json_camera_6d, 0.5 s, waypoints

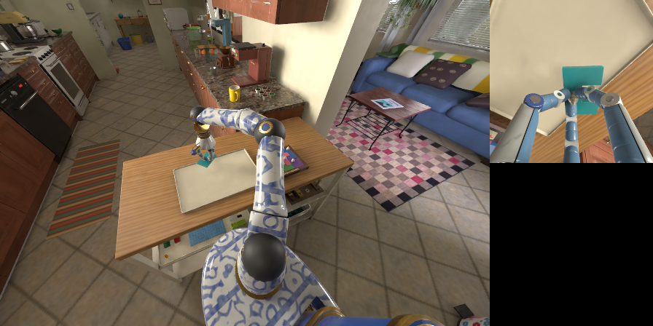R -187 -26 853, -1 68 74, -56 -62 56, 11, tips 0 -11 146, 13 7 146, -13 8 146. Base. Camera 713, 0 -68 -74
{"arm": {"position": [-0.187, -0.026, 0.853], "rotation": [-0.832, 0.405, -0.380, -0.555, -0.616, 0.558], "gripper": 0.011, "thumb": [0.000, -0.011, 0.146], "index": [0.013, 0.007, 0.146], "middle": [-0.013, 0.008, 0.146]}, "base": [0.000, 0.000, 0.000]}

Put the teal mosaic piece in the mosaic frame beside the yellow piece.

{"arm": {"position": [-0.064, -0.053, 0.878], "rotation": [-0.035, 0.735, -0.677, -0.999, -0.027, 0.022], "gripper": 0.000, "thumb": [0.000, -0.003, 0.142], "index": [0.002, 0.001, 0.140], "middle": [-0.002, 0.002, 0.141]}, "base": [0.000, 0.000, 0.000]}
